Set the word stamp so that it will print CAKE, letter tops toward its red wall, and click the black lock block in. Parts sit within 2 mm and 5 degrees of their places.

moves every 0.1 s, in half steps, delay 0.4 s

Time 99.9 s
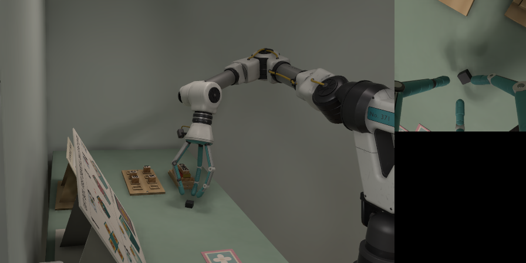C515 R506616532494595470597513520042t500473700i524514699m476513699e563529623

R502494484548564501500e417512411
R501496488542552504500e432462433
R501498488540550506500e438432437
R501498488543552510500e439418431
R501500488547556515500e440414421
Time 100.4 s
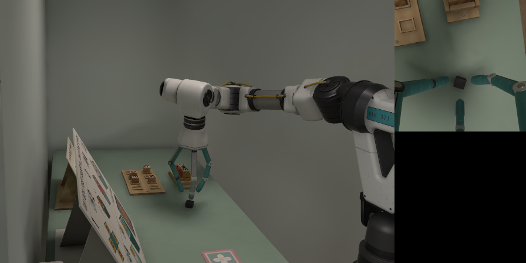C515 R505615532503599515590504456042t500473700i524514699m476513699e536558602

R501502488552558521500e439416403
R499506488561566530500e438416377
R499510488568570539500e441422351
R497510490572566545500e451432346
R499510492568556545500e465452352
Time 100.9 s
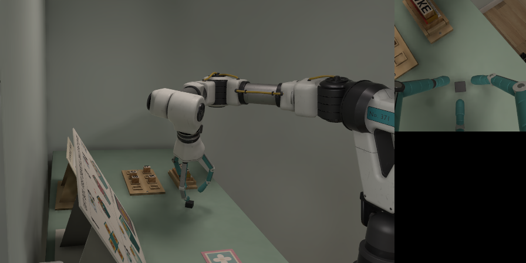C515 R505614531509590543565527429042t500473700i524514699m476513699e521546586

R501510494558544542500e477472369
R503512494548534537500e486482382
R503516494533522528500e495472395
R502516498522514518500e502462406
R502510500511506511500e504468438
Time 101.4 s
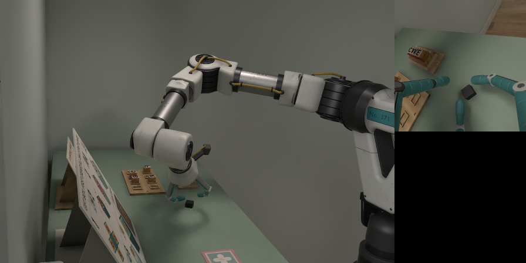C515 R505615531517564575516573434042t500473700i524514699m476513699e509531555

Re503484470
hold
hold
hold
hold
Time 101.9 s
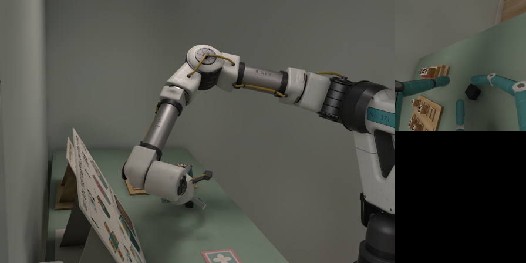C515 R505617531520546586490589455042t500473700i524514699m476513699e508524533

hold
R504508500500498500500
R504516500500496500500
R504524500
R502522498
R502514498
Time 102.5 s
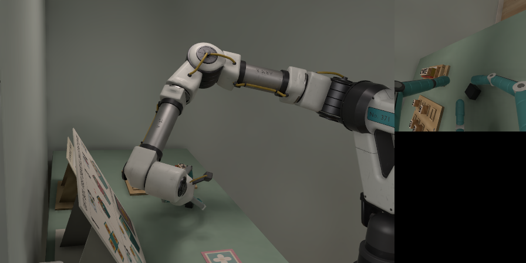C515 R505617531519547586490588454042t500473700i524514699m476513699e508523532

hold
hold
hold
hold
hold
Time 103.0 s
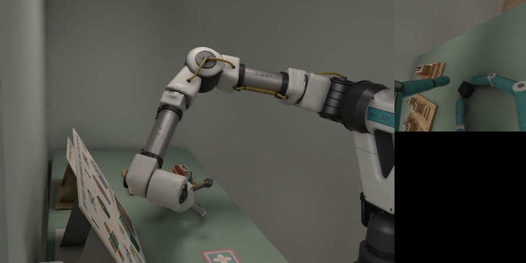C515 R505622531518547587491588454042t500473700i524514699m476513699e508526531

hold
R502498500
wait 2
Rt500506500i496498500m505498500
R502496498t500511500i491495500m509495500
Rt500511500i490494500m510494500
R502498498t500505500i496498500m504498500
hold
Rt500504498i494497497m506497497
Rt500507497i489494496m510494496
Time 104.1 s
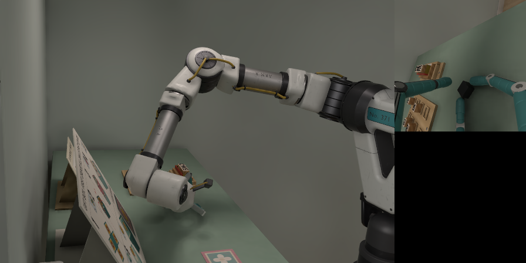C515 R505622531518547587490588454031t500479700i520511699m481511699e508526531

R502494500m510495497
R502478500498498500500
R501456506492498499500
R499432526476498496500
R495416554461498490500
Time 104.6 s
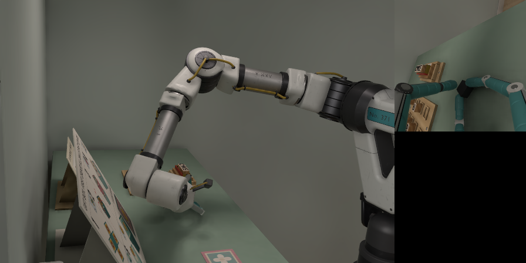C515 R505622531518547587490588454017t500489698i516507698m485506698e508526531

R488418583445498486500
R486428603433496485500
R485446611427494487500e601486750
R485458611425492486500
R485470607427490489500
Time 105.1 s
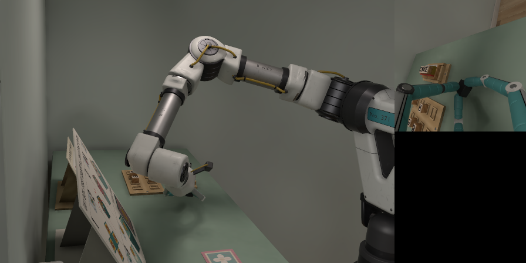C515 R504613534518556581493583445014t500491697i516505698m485505699e510517543

R485478605427488491500e634614688
R485484607426486493500e633642658
R487490611426486495500
R486496615428488497500
R486500617430488499500
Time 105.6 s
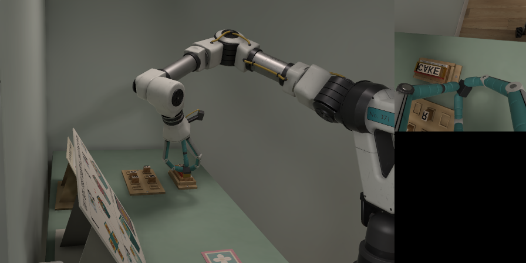C515 R500604555523587543504543410014t500491697i516505698m485505699e531515595

R486506613434488499500e573554538
R487514607439488502500e550520525
R489526593451492503500e527502513
R490536577463494504500e510502505
R493538548478496504500e498496502
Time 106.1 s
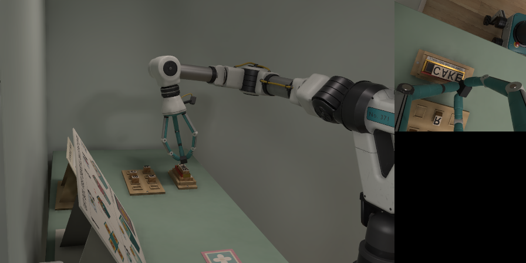C515 R497603575525596492514488402014t500491697i516505698m485505699e558543621

R498536522e494496497
R504526502e490494499
hold
hold
R504498498500500500500
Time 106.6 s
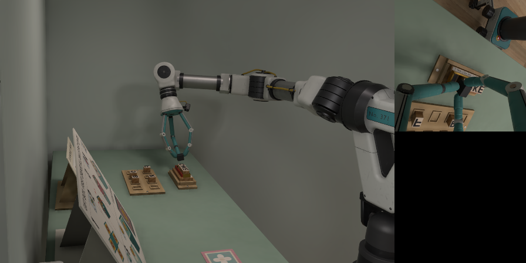C515 R494609593526588460519454413014t500491697i516505698m485505699e565547624

hold
hold
R502496498
Ri491499498
R505498494502502498500t500499501i492499498m508499498
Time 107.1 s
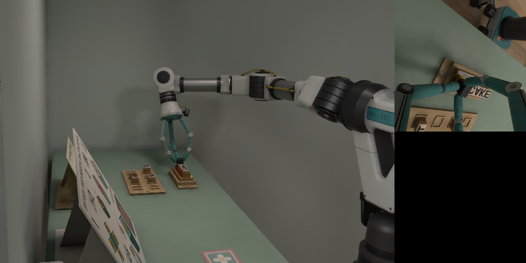C515 R494612593526588459520454414014t500491697i516505698m485505699e566546624

R507500493504502496500t500498501i493500498m507500498
R505502490t500498501i494500499m506500499
R503502492
R503502494t500499500m506500499
R502502496500500504500t500499500m505500498
R506502499497500510500i495500498
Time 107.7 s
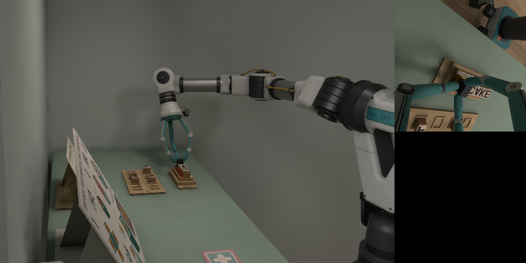C515 R494612593526588459519454413015t500490697i516505698m485505699e565546624

R508502503496500518500
R512502503494500519500i495500499m505500499
R510502503494500519500
R508502501
Rt500499500
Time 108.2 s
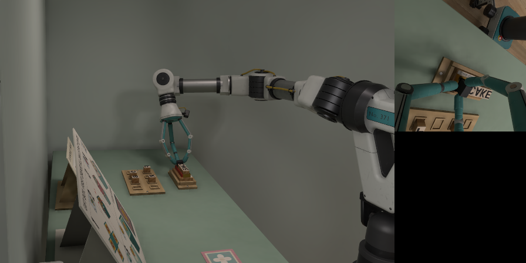C515 R494614592525588460520455413017t500489698i516506699m485506699e566546624

R502498498500500502500
R502498498
hold
hold
hold
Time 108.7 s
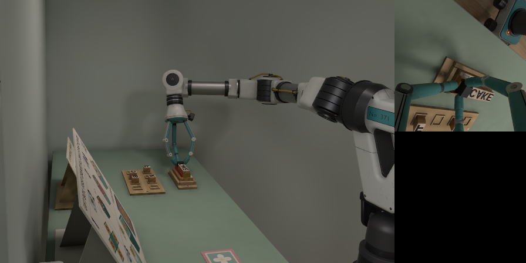C515 R494615592515589457525454414018t500488698i516507699m485506699e573550627

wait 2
R504498498m505500499
Rt500496501i498501500m502502500
Rt500491501i503504500m497504500
R502496498t500488501i505506500m494505500
R502494498i505505500m494505500
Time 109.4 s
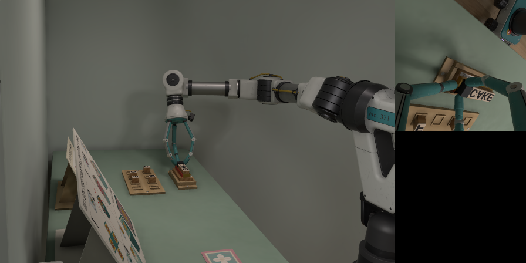C515 R494615592515589457525455414018t500488698i516507699m485506699e573550627

R502492498m496503501
R504484498504500502500i501500500
R504476496510500503500
R507472491523500508500
R508474485535498512500e508506501
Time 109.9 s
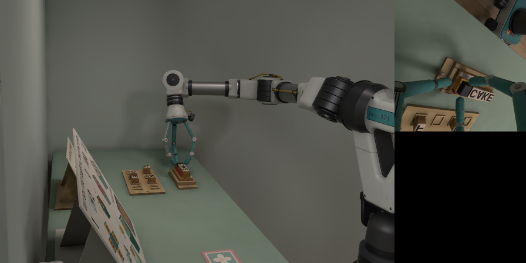C515 R494615592515589457525455414036t500475699i521512699m479512699e573550627

R508478481543498514500
R508482481543498516500
R508490483539500514500
R508492483535500512500
R507494487527500509500
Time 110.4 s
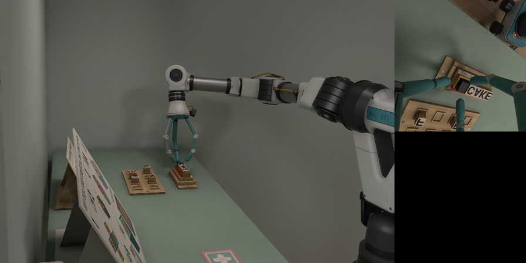C515 R494612592512594467526465410038t500475699i522513699m478513700e575550628

R505496488521498508500
R505498494
hold
hold
hold
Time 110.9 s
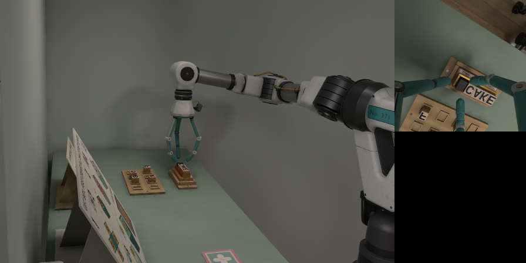C515 R495610590502600495529494404038t500475699i522513699m478513700e576549628

Rt500504500i496498500m505497499
hold
Rt500504501m505497500
Rt500504500i496498500m503498500
Rt500505500m503498500
Rt500505500i496498500m504497500
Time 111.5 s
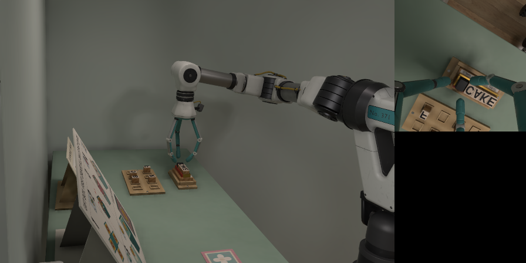C515 R495610590500600500530500405036t500476699i521512699m479512700e575549628

Rt500505500i496498500m504498500
Rt500505500i497498500m504498500
Rt500505500i496498500m504498500
Rt500505500i497498500m504498500
Rt500505500i497498500m504498500
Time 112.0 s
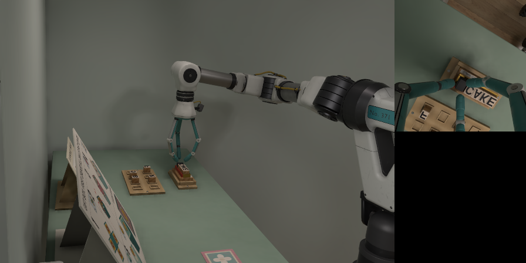C515 R495610590500600500530500405021t500484699i515509699m486508699e575549628

Rt500505500i497498500m504498500
Rt500505500i497498500m504498500
Rt500504500i496498500m504497500
R502500498i496498500m504497500
R502506498i496497500
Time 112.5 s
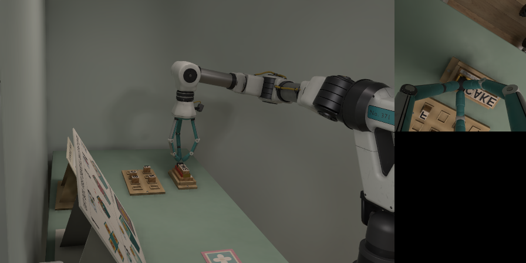C515 R495610590500600500530500405006t500492699i510506699m492505699e575549628

R504512498i499499499m502498499
R504514498t500507497i494496497m507495496
R504516498
R504518498t500510496i491494496m511493495
R502524500m510493496
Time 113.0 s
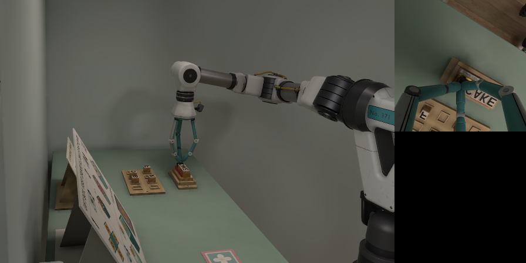C515 R495611590500600500530500405000t500495700i506504700m495504701e575549628

R502530500i491495497
R502530500
hold
R502530502t500511497i490495497m511494497
Rt500513496i488494496m512493496
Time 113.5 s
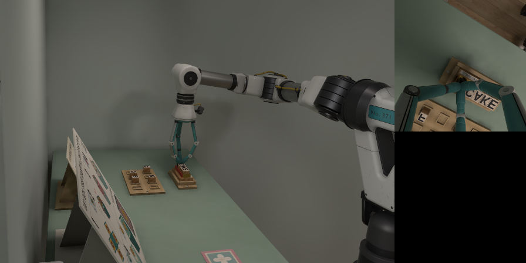C515 R495612590499600500530500405000t500495699i505503699m496503699e576549628

Ri487493495m514492495
Rt500515495i486493495m515491494
R502522502t500516495i485492494m517490494
R502508500t500517494i483491493m518489493e502508500
R502496500t500518493i482490492m519489492
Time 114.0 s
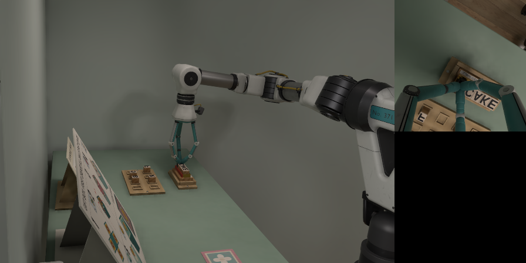C515 R495613590499600500530500405000t500495699i505502698m496503698e576549628

R504486500t500518493i481489492m520487491
R504480498t500519492i480488491m521486490
Rt500519492i478487490m523485489
Rt500520492i477487489m524485488
Rt500521491i476486488m525484487
Rt500522490i474485487m526483486
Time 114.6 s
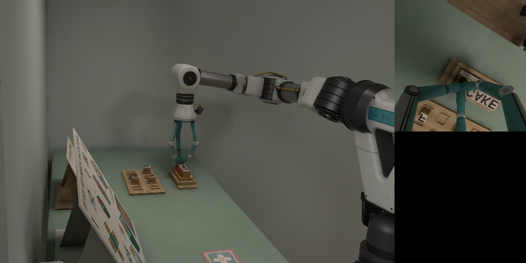C515 R495612590500600500530500405000t500496699i505503698m497503699e576550628

Rt500523490i473484486m527482485
R502484500t500517492i479488489m522486488
R502462500t500491499i503501498m497500497
R504434500t500468501i530518501m469517501
R508410499t500458501i540524501m459523501
R516400502t500464500e488494497
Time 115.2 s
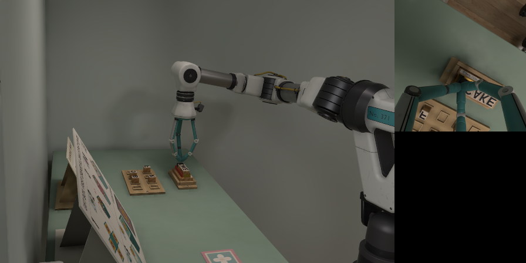C515 R495610590500600500530500405000t500497699i505503699m497504699e576549628

R524402504e494492499
R531420507t500494500i503502500e502488502
R537446510e519488508
R535470508e521490508
hold
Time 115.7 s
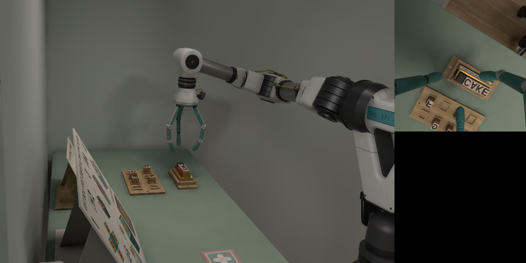C515 R496597590499600499530500405081t500454700i541524700m459524700e574548627

hold
hold
hold
R504498500
hold
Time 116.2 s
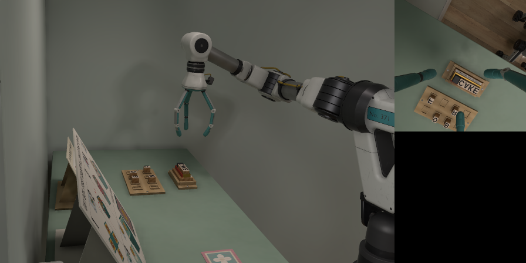C515 R502586592499600500530500405090t500448700i544526699m456526699e577546628

hold
hold
hold
hold
hold
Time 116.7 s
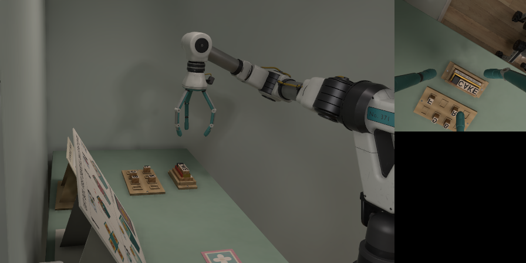C515 R502586592500600500530500405090t500448700i544526699m456526699e577546628

hold
hold
hold
hold
hold
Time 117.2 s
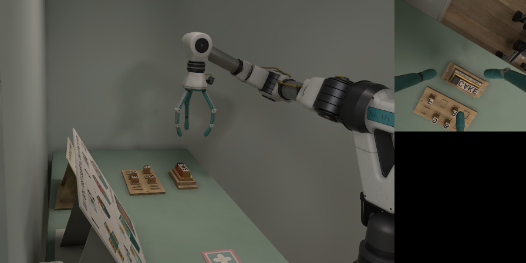C515 R502586592500600500530500405090t500448700i544526699m456526699e577546628

done
